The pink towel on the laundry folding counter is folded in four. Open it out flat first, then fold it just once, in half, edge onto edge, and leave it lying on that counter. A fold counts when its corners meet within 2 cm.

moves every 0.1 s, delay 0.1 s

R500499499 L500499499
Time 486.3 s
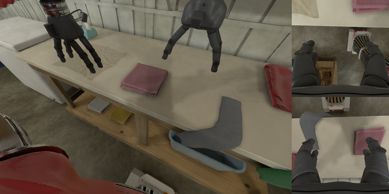C548 R531545335500600500411500546126t518426647i518574647m482574647r482426647e587498277 L437557350500600500589500454126t518574647i518426647m482426647r482574647e370524311

R505500496500503500500t500501500i500499500m500499500r500501500 L503501500500497500500t500499500i500501500m500501500r500499500
R512502492500507500500t500508503i500488504m500488504r500512504 L507504501500493500500t500492503i500512504m500512504r500488504
R521505488500512500500t500501500i500499500m500499500r500501500 L513506502500488501500t500498500i500502500m500502500r500498500e506495508
R529507484500516500500t500503499i500497499m500497499r500503499 L518509503500483501500t500497499i500503499m500503499r500497499e508495511
R534508482500518500500t500501498 L520512503500481500500t500499498i500500498m500500498r500500498e510492511
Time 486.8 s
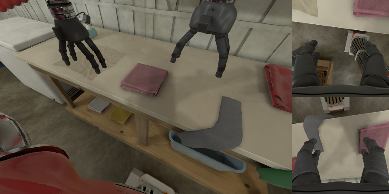C548 R536546332500600500416500554121t518431648i518568649m482568649r482432649e592498274 L440558350500600500593500463121t518569648i518432649m482432649r482568649e372522313

R535508481500519500500t500503499i500498499m500498499r500502499 L520512503500480500500t500497499i500502499m500502499r500498499
R534507480500520500500t500504500i500496500m500496500r500504500 L520511503500480500500t500496500i500504500m500504500r500496500
R533507481500519500500t500505500i500495500m500495500r500505500e526500476 L520511503500481500500t500495500i500504500m500504500r500496500
R534508481499519500500e526501474 L521512504500480501500i500504500m500504500r500496500
R534508481499519500500t500503500i500496500m500496500r500504500e524502474 L520512503500480501500t500497500i500504500m500504500r500496500
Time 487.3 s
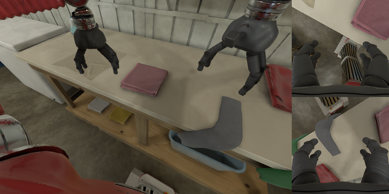C548 R556552321500600500443500582112t518436647i518564647m482564647r482436647e609499261 L453566353499600499600501503113t518564647i518436647m482436647r482564647e378517319

R534508482500519500500t500502500i500496500m500496500r500504500 L520512503500481500500t500498500i500504500m500504500r500496500
R534508481500519500500t500502500i500496500m500496500r500504500 L520512504501480500500t500497500i500504500m500504500r500496500
R533508481500519500500t500505500i500496500m500496500r500504500 L520511504501480500500t500497500i500504500m500504500r500496500
R534508481499519500500t500504500i500496500m500496500r500504500 L520511503500481500500t500497500i500504500m500504500r500496500e518498514
R534508481499519499500t500506500i500496500m500496500r500504500 L520512503500481500500t500494500i500504500m500504500r500496500e517501514
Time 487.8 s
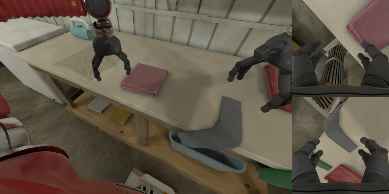C548 R573557312500600501473499596104t518439647i518559647m482559647r482441647e622502246 L463573355498600498593503536104t518560647i518441647m482441647r482559647e388511326

R534508481500519499500t500503500i500496500m500496500r500504500 L520512504500480500500t500497500i500504500m500504500r500496500
R533508481500519500500t500505500i500496500m500496500r500504500 L521511503500480500500t500494500i500504500m500504500r500496500
R533507481500519500500t500507500i500495500m500495500r500505500e513507471 L521511503500480500500t500493500i500505500m500505500r500495500
R534508481500519500500t500509500e512506469 L520512504500480501500t500491500
R534508481500519500500t500507500i500495500m500495500r500505500 L520512504500480501500t500493500i500505500m500505500r500495500
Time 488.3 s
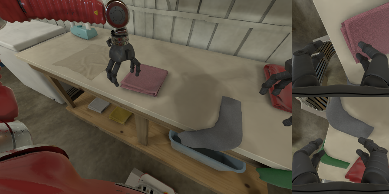C548 R591562302500600500509500600090t518447647i518553647m482553647r482447647e630506230 L474580357498600497574504567090t518553647i518447647m482447647r482553647e398510333

R533508482499518500500t500506500i500495500m500495500r500505500 L519511503500481500500t500493500i500505500m500505500r500495500
R531508483499517499500t500504500 L518511503501482500500t500496500
R526506485500515499500t500499500i500495500m500495500r500505500 L516509503501485500500t500501500i500505500m500505500r500495500
R520504488500512500500t500499500i500495500m500495500r500505500 L512506501500488500500t500502500i500505500m500505500r500495500
R512501493500507500500t500499500 L507502500500493500500t500501500
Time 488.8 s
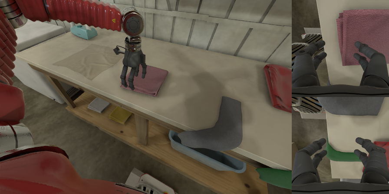C548 R609567292500600500542500591075t518455647i518546647m482546647r482454647e635511216 L485587359498600496545505589075t518545647i518454647m482454647r482546647e409509339

R504499497t500502500 Lt500498500
Ri500495500m500495500r500505500 Lt500497500i500506500m500506500r500494500
Rt500510499i500484498m500484498r500516498 Lt500489499i500518498m500518498r500482498
Rt500501500i500498500m500498500r500502500 Lt500499500i500502500m500502500r500498500
Ri500504500m500504500r500496500 Li500495500m500495500r500505500
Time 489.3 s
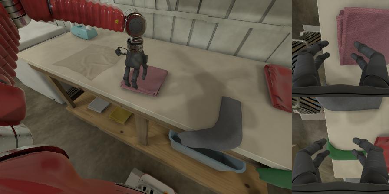C548 R611567291500600500546500589060t518460646i518536646m482536646r482464646e636513213 L486587359498600496541505591058t518539646i518466646m482466646r482534646e411509340

hold
R499497499 L499498499
L499497499
hold
hold
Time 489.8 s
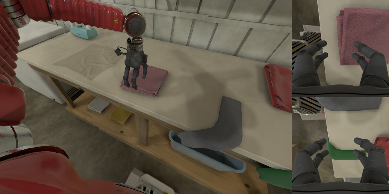C548 R611567291500600500546500589070t518457647i518543647m482543647r482457647e636512213 L486587359498600496541505591070t518543647i518457647m482457647r482543647e411509339

L499501499i500501500m500501500r500499500
L499509499t500496500i500504500m500504500r500496500
L500517500i500506500m500506500r500494500
L500521500500500499500t500484498i500522497m500522497r500478497e504505503
L500521500t500499500i500502500m500502500r500498500e503507503
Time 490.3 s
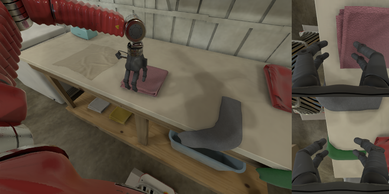C548 R611567291500600500546500589070t518457647i518543647m482543647r482457647e636513213 L486591359498600496541505591065t518540647i518460647m482460647r482540647e411511340

L500517500t500498500i500501500m500501500r500499500e503507503
L500512500t500499501i500500501m500500501r500500501
L500509500t500499500i500502500m500502500r500498500
L500509499t500494499i500511498m500511498r500490498e499508502
L499507498t500488498i500518496m500518496r500482496e500508502
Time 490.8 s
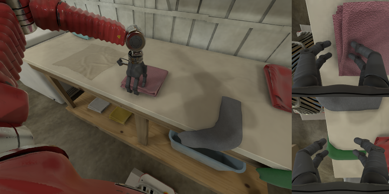C548 R611567291500600500546500589070t518457647i518543647m482543647r482457647e636512213 L486600360499600496541504591049t518533646i518468646m482468646r482531646e413513341

Lt500491499i500514497m500514497r500486498e501507502
Li500507499m500507499r500492499
Li500501501m500501501r500497501
Lt500499501i500498502m500498502r500500502
L498502498t500500501i500497502m500497502r500501502
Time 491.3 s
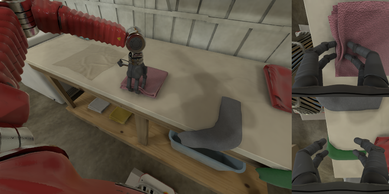C548 R611567291500600500546500589070t518457647i518543647m482543647r482457647e636513213 L487601360499600497541503591026t518524645i518482644m482482644r482520644e412515342

L499498499i500495502m500495502r500503502
L499498500498500501500t500503501i500492501m500492501r500508502
L500499501t500501501i500495501m500495501r500506502
L500500502t500502502i500496501m500496501r500507502
L501500502499499501500t500503502i500499501m500499501r500504502
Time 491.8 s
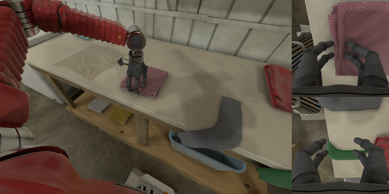C548 R611567291500600500546500589070t518457647i518543647m482543647r482457647e636513213 L487600360498600496541504591034t518525645i518475646m482475646r482522645e413515342

L501500502498500501500t500500501i500501500m500501500r500502501
L501500503497500501500t500493498i500513497m500513497r500490498
L501500503497500501500t500483494i500526490m500526490r500477491
L501500503496500501500t500475489i500537482m500537482r500466483
L500500502497500502500t500475488i500534480m500534480r500466481
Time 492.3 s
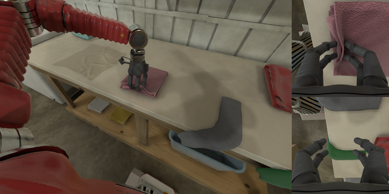C548 R611567291500600500546500589070t518457647i518543647m482543647r482457647e636513213 L487600362497600492541508591008t518514643i518490642m482488643r482511642e415515343

L500499501498500502500t500484493i500522489m500524488r500476488
L501499502
L501499502499500500500t500485494i500521490m500523489r500477489
L500499502t500478489i500530482m500533481r500468481
L501500503t500476487i500532479m500535478r500466478
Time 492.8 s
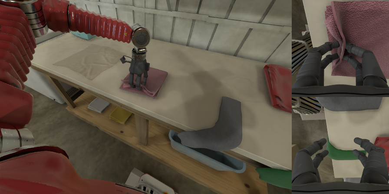C548 R611567291500600500546500589070t518457647i518543647m482543647r482457647e636513213 L488600363495599489541512590003t518511643i518492642m482489643r482509643e417516344

L501500503t500475486i500534478m500536476r500465477
L501500503i500534477m500537476r500465476
L501500503
L501500503
L502500503r500464476
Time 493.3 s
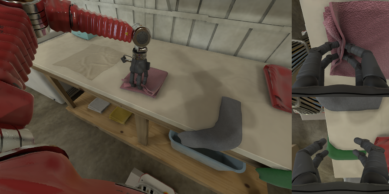C548 R611567291500600500546500589070t518457647i518543647m482543647r482457647e636513213 L489600365495599489541512591003t518510643i518492642m482490643r482508643e418516344

L502500503i500535477m500537475
hold
hold
L500493501502500499500t500475485r500464475
L501482503505500498500
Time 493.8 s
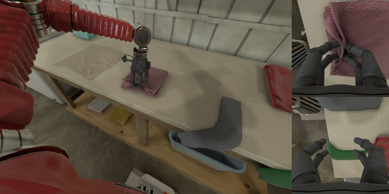C548 R611567291500600500546500589070t518457647i518543647m482543647r482457647e636513213 L489600366495599489541512591003t518510643i518492643m482490644r482508643e419516344

L502472504508500496500
L502468504509500496500e489484492
L502469503509500496500
L502473503508500497500
L501482503505500498500
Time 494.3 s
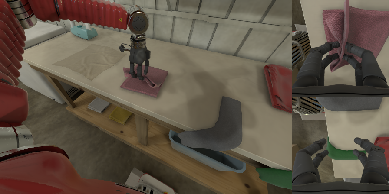C548 R611567291500600500546500589070t518457647i518543647m482543647r482457647e636513213 L490586369502600504541496591002t518511644i518492643m482490644r482509644e414510341

L500491501
hold
hold
hold
hold
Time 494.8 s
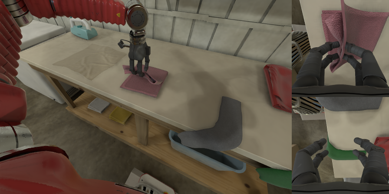C548 R611567291500600500546500589070t518457647i518543647m482543647r482457647e636513213 L491583369503600506541493591002t518511644i518492643m482490644r482509644e413508340

hold
hold
hold
hold
L498507498497500501500
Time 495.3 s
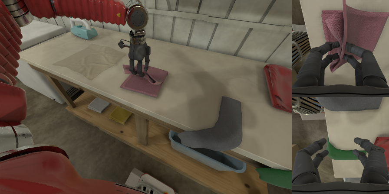C548 R611567291500600500546500589070t518457647i518543647m482543647r482457647e636513213 L491583369503600506541493591002t518511644i518492643m482490644r482509644e413508340

L498516496494500503500
L497523494491500504500
L498524494491500504500
L498520495492500503500
L498515495494500502500
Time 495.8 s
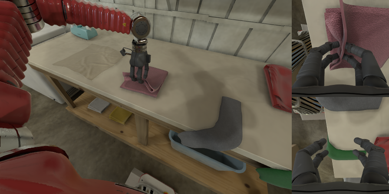C548 R611567291500600500546500589070t518457647i518543647m482543647r482457647e636513213 L490593367497600493541507591002t518511644i518492643m482490644r482508644e416513343

L498508495497500501500i500535476
L498501496t500476487i500532479m500535478r500466478
L497498495t500482491i500526485m500529484r500473484
L497498494t500484493i500523488m500526487r500476487
L497498494t500489495i500516492m500518491r500483491e497496498
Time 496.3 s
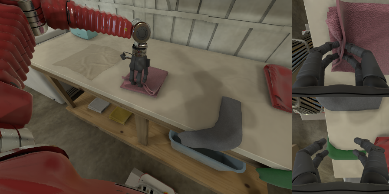C548 R611567291500600500546500589070t518457647i518543647m482543647r482457647e636513213 L488596365496599489540512591003t518511644i518492643m482490644r482509644e417515343

L497498493t500498500i500502500m500505499r500497499
L497498493502500500500t500509502i500489503m500491502r500511502
L497499494504500499500t500506502i500491503m500493502r500508502
L497499494504500498500t500509501i500487502m500489501r500512502
L497498494503500498500t500503501i500495501m500495501r500505501
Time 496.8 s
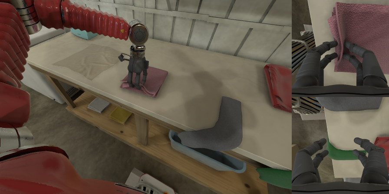C548 R611567291500600500546500589070t518457647i518543647m482543647r482457647e636512213 L487596362497600493541508591018t518518646i518484646m482484646r482516646e415513342

L498498494502500498500t500504500i500495500m500495500r500505500
L498497495502500499500t500501500i500499500m500498500r500502500
L498488496t500504500i500495500m500495500r500505500
L499479498t500501500i500498500m500499500r500501500
L500476499t500504500i500495500m500496500r500504500
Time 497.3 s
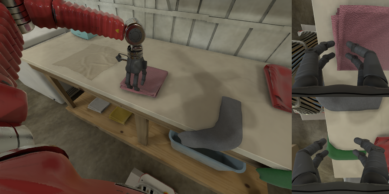C548 R611567291500600500546500589070t518457647i518543647m482543647r482457647e636512213 L486593359499600496541504591030t518523647i518477647m482477647r482523646e411513341

L500479500t500507500i500494500m500494500r500506500
L500486500t500510500i500490500m500490500r500510500
Lt500511500i500489500m500488500r500511500
Lt500511500i500488500m500488500r500512500
hold
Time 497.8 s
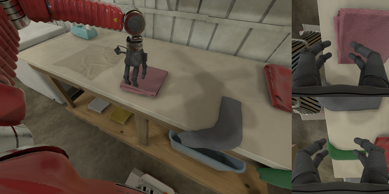C548 R611567291500600500546500589070t518457647i518543647m482543647r482457647e636512213 L486586360499600496541504591052t518534647i518466647m482466647r482533647e410510339

hold
hold
L499512497502500499500t500497500i500504500m500504500r500496500
L498524495505501498500t500495499i500507499m500507499r500493499e496506500
L497527494505501498500t500484497i500523496m500523496r500477496
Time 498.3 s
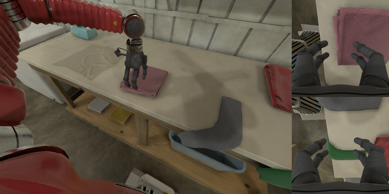C548 R611567291500600500546500589070t518457647i518543647m482543647r482457647e636512213 L486590359499600498541502591061t518539647i518461647m482461647r482539647e410511340

L498521495504500499500t500498500i500501500m500501500r500499500
L499517497502500499500t500499501i500499501m500499501r500501501
L499513499t500502502i500495502m500495502r500505502
L500507500i500501500m500502500r500499500
L500502501t500493498i500513497m500513497r500488498
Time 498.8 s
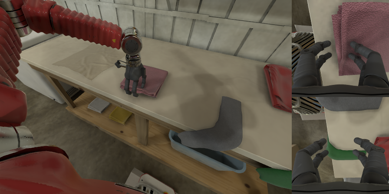C548 R611567291500600500546500589070t518457647i518543647m482543647r482457647e636512213 L486600358502600503542497591048t518532647i518468647m482468647r482531646e409515340

L500501502t500482495i500528491m500528491r500473492
L500501502500500500500t500472489i500540482m500539482r500461483
L500501501t500471488i500537481m500537481r500462481
L500499501499500501500t500484494i500519492m500521491r500478490
L501498502497500502500t500491498i500510498m500512497r500486496
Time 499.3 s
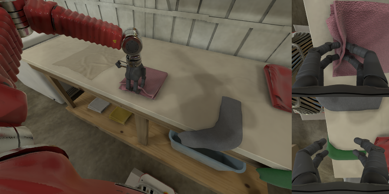C548 R611567291500600500546500589070t518457647i518543647m482543647r482457647e636512213 L486601359502600504541496591005t518515642i518493639m482491640r482510641e409515340

L501498503495500503500t500496500i500504501m500506500r500492499
L501498503493500503500t500497501i500502502m500504501r500495500
L502498503492500503500t500498501i500501502m500503501r500497500
L502499503493500503500i500501501m500502500r500498500
L502499503495500502500t500497500i500504499m500505499r500496499
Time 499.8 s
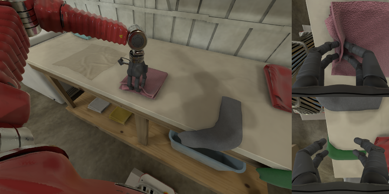C548 R611567291500600500546500589070t518457647i518543647m482543647r482457647e636512213 L487600360497600494541507591008t518514644i518490644m482490644r482510644e414515342

L501499503i500504499m500504499r500497500
L501500503t500497499i500505498m500506498r500495499
L501500503t500491497i500514494m500514494r500487495
L501500503t501485493i500522489m500523489r500479489
L501500503t501476487i500534479m500534478r500467479
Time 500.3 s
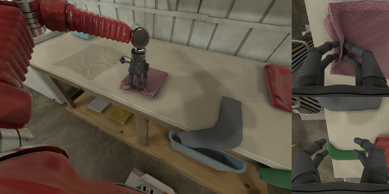C548 R611567291500600500546500589070t518457647i518543647m482543647r482457647e636512213 L487600362495599489541512590006t518512645i518490644m482490644r482509644e416515343

L501500503t500474485i500536476m500537475r500464476
L501501503t500474484i500537474m500538473r500463474
L501501503t500474484
L501500503i500538474r500463474
L501500503
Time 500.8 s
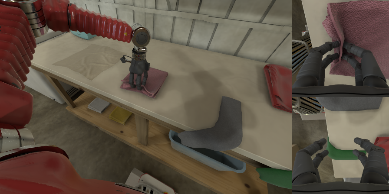C548 R611567291500600500546500589070t518457647i518543647m482543647r482457647e636512213 L488600364495599489541512590003t518510644i518491644m482491644r482508644e417516344

hold
L501499501
L501489502503500499500
L502478504506500497500e492486494
L502470505508500496500
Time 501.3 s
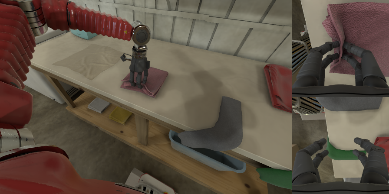C548 R611567291500600500546500589070t518457647i518543647m482543647r482457647e636512213 L489598365495599491541510591003t518511644i518492644m482491644r482508644e417515343

L502467504509500496500
L501470504508500497500t500473484
L501476503507500497500m500538473
L501486502r500462473
hold
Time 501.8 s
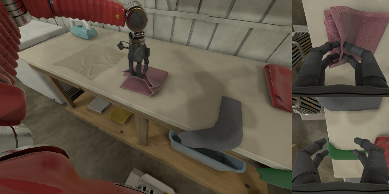C548 R611567291500600500546500589070t518457647i518543647m482543647r482457647e636512213 L490583368503600506541493591003t518511645i518492644m482491644r482509644e412508340

L500498500
hold
hold
hold
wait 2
L499507497497500501500
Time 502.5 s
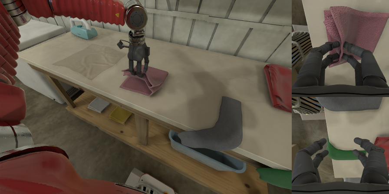C548 R611567291500600500546500589070t518457647i518543647m482543647r482457647e636512213 L490583368503600506541494591003t518511645i518492644m482491644r482509644e412508340

L498516495494500503500
L497523494492500504500
L497523495491500504500i500537473
L498520495492500503500
L498515495494500502500
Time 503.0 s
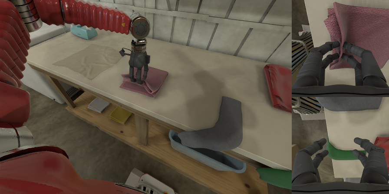C548 R611567291500600500546500589070t518457647i518543647m482543647r482457647e636512213 L489593365497600493541508591003t518511645i518492644m482491644r482508644e416512342

L498508496
L498501496499500501500i500537474m500538474r500463474
L498498495t500480489i500529482m500530482r500471482
L497498494t500494498i500509496m500510496r500491496
L497498493t500507502i500491502m500492502r500509502
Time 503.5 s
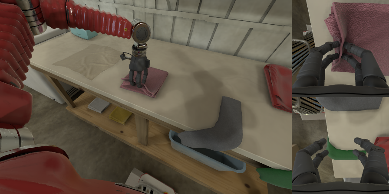C548 R611567291500600500546500589070t518457647i518543647m482543647r482457647e636512213 L488596363495599488541513590003t518511645i518492644m482491644r482508644e417514343

L497498494t500505502r500508502e496497498
L497498494502500499500t501509501i500488502m500488502r500512502e494496497
L497499494504500498500t501504501i500494502m500494502r500506502
L497499493504500498500t500504500i500495501m500495501r500505501
L497498494504500498500i500498500
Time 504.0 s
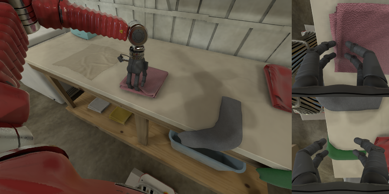C548 R611567291500600500546500589070t518457647i518543647m482543647r482457647e636512213 L486596360496600492541509591024t519520647i518480647m482480647r482519647e414513342

L498499494t500504500i500496500m500496500r500504500
L498497495501500500500t500501500i500499500m500499500r500501500
L498488496t500504500i500496500m500497500r500504500
L499479498t500501500i500499500m500499500r500501500
L500475499t500504500i500496500m500496500r500504500
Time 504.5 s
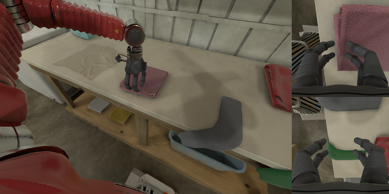C548 R611567291500600500546500589070t518457647i518543647m482543647r482457647e636512213 L485594358497600495541505591029t518523647i518478647m482477647r482522647e411512340

L500478500t500506500i500493500m500493500r500507500
L500487500t500510500i500490500m500490500r500510500
Lt500511500i500489500m500489500r500512500
Lt500511500i500488500m500488500r500512500
hold
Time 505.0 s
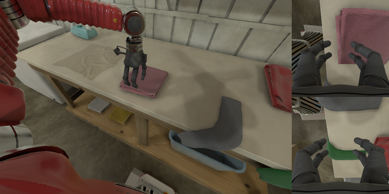C548 R611567291500600500546500589070t518457647i518543647m482543647r482457647e636512213 L486586358498600495541505591052t518535647i518466647m482466647r482534647e410510339

Lm500495499
hold
L499501499501500499500t500497500i500503500m500503500r500497500
L499508498504499498500t500494499i500509498m500508499r500491498
L498516498507498497500t500499500i500500499m500501500r500500499e493503498
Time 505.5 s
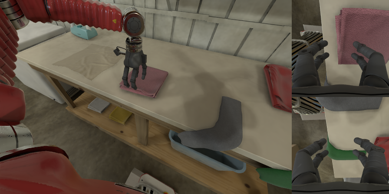C548 R611567291500600500546500589070t518457647i518543647m482543647r482457647e636512213 L485587358499600497541504591062t518539647i518461647m482461647r482539647e409510339

L498521497510497496500t500498500i500501500m500502500r500499500
L498521497510497496500t500496500i500502500m500503500r500498500
L499518497507498497500t500495500i500505500m500505500r500495500
L499514499504499498500t500495500i500505500m500505500r500495500e496512501
L500511499t500496500i500505500m500506500r500495500e497513502
